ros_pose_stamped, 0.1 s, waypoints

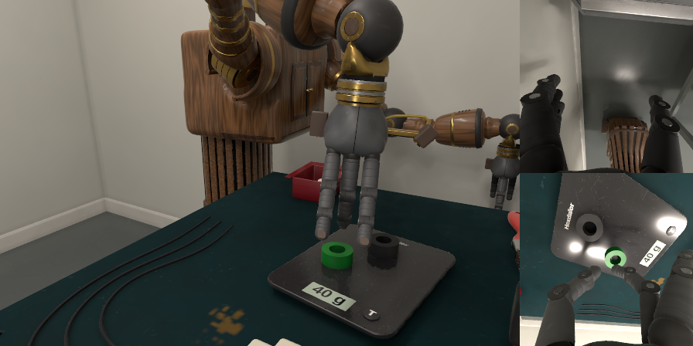R 530 -633 862, -6 -8 -100, 34 -94 5, 15, tips 0 -17 145, 23 100 131, 0 15 146, -23 103 129. L 699 236 605, 0 0 -100, 0 -100 0, 126, tips 0 76 145, 23 -74 147, 0 -74 147, -23 -74 147. Camera 708 -1102 1077, -53 79 -30, 84 55 -3
right_pose: {position: {x: 0.5304, y: -0.6326, z: 0.8617}, orientation: {x: 0.984, y: 0.171, z: -0.036, w: 0.033}}
right_gripper: {position: 0.0150}
right_thumb: {thumb_x: 0.0000, thumb_y: -0.0173, thumb_z: 0.1447}
right_index: {index_x: 0.0230, index_y: 0.1005, index_z: 0.1311}
right_middle: {middle_x: 0.0000, middle_y: 0.0154, middle_z: 0.1465}
right_ring: {ring_x: -0.0230, ring_y: 0.1027, ring_z: 0.1288}
left_pose: {position: {x: 0.6991, y: 0.2362, z: 0.6051}, orientation: {x: -1.000, y: 0.000, z: 0.000, w: 0.000}}
left_gripper: {position: 0.1261}
left_thumb: {thumb_x: 0.0000, thumb_y: 0.0758, thumb_z: 0.1449}
left_index: {index_x: 0.0230, index_y: -0.0741, index_z: 0.1465}
left_middle: {middle_x: 0.0000, middle_y: -0.0741, middle_z: 0.1465}
left_ring: {ring_x: -0.0230, ring_y: -0.0741, ring_z: 0.1465}

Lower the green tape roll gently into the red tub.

right_pose: {position: {x: 0.5289, y: -0.6334, z: 0.8501}, orientation: {x: 0.984, y: 0.172, z: -0.036, w: 0.033}}
right_gripper: {position: 0.0151}
right_thumb: {thumb_x: 0.0000, thumb_y: -0.0172, thumb_z: 0.1447}
right_index: {index_x: 0.0230, index_y: 0.1037, index_z: 0.1279}
right_middle: {middle_x: 0.0000, middle_y: 0.0156, middle_z: 0.1463}
right_ring: {ring_x: -0.0230, ring_y: 0.1036, ring_z: 0.1291}
left_pose: {position: {x: 0.7001, y: 0.2366, z: 0.6051}, orientation: {x: -1.000, y: 0.000, z: 0.000, w: 0.000}}
